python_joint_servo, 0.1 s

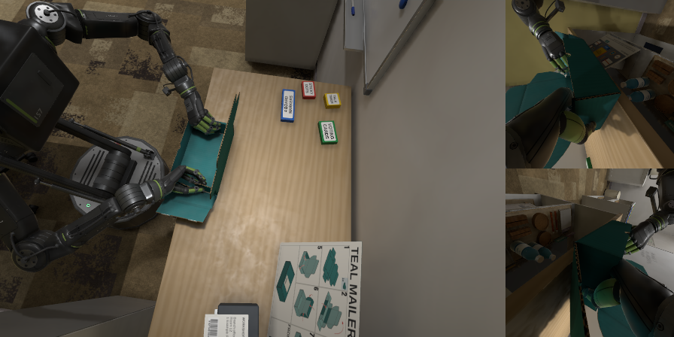R joints 49 39 -48 98 66 -46 -86, 599 -113 838, 87 7 -49, -19 96 -19, 0, tips 16 40 124, 21 53 127, 5 50 123, -11 47 119, -28 49 109. L joints 56 43 -59 104 54 -45 -45, 579 116 837, 74 6 -66, -9 100 0, 3, tips 13 -39 121, 16 -57 124, 4 -58 123, -13 -59 121, -28 -58 110. Torso joints 293. Base. Camera 792 -352 1689, -5 37 -93, 97 22 4
right.servo_j([0.857, 0.682, -0.837, 1.719, 1.144, -0.811, -1.494])
right.gripper.move(0.000)
right.move_thumb(0.016, 0.040, 0.124)
right.move_index(0.021, 0.053, 0.127)
right.move_middle(0.005, 0.050, 0.123)
right.move_ring(-0.011, 0.047, 0.119)
right.move_little(-0.028, 0.049, 0.109)
left.servo_j([0.977, 0.756, -1.024, 1.823, 0.937, -0.788, -0.786])
left.gripper.move(0.003)
left.move_thumb(0.013, -0.039, 0.121)
left.move_index(0.016, -0.057, 0.124)
left.move_middle(0.004, -0.058, 0.123)
left.move_ring(-0.013, -0.059, 0.121)
left.move_little(-0.028, -0.058, 0.110)
torso.move(0.293)
base.move(0.000, 0.000, 0.000)

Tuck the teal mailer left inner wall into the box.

right.servo_j([0.830, 0.686, -0.849, 1.692, 1.176, -0.772, -1.576])
right.move_thumb(0.021, 0.081, 0.099)
right.move_index(0.018, 0.026, 0.113)
right.move_middle(0.005, 0.044, 0.120)
right.move_ring(-0.011, 0.046, 0.119)
left.servo_j([0.979, 0.751, -1.026, 1.795, 0.947, -0.784, -0.797])
left.gripper.move(0.001)
left.move_thumb(0.022, -0.069, 0.105)
left.move_index(0.020, -0.037, 0.115)
left.move_middle(0.005, -0.051, 0.120)
left.move_ring(-0.012, -0.054, 0.119)
left.move_little(-0.027, -0.056, 0.108)
